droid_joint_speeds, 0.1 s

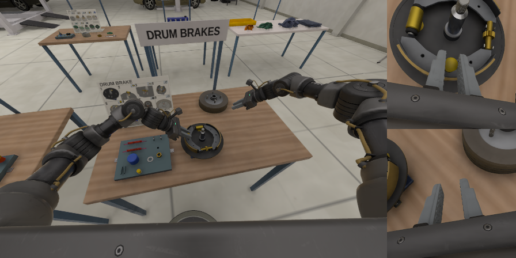R joints 89 37 -113 62 -28 33 -112, 710 -257 134, 28 64 -72, 91 -41 -1, 25. L joints 54 25 -56 98 -67 -14 -118, 527 18 106, 12 -68 -72, -98 -17 0, 17. Torso joints 822. Base. Head -1 51. Camera 126 -1 644, 63 -1 -78, -2 -100 0

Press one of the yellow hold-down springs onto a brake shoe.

[0.00, 0.00, 0.00, 0.01, 0.00, 0.00, 0.00, 0.77, -0.06, -0.02, -0.03, -0.09, 0.08, -0.01, -0.12, 1.00, 0.000, 0.000, 0.000, 0.00, 0.00, 0.00]
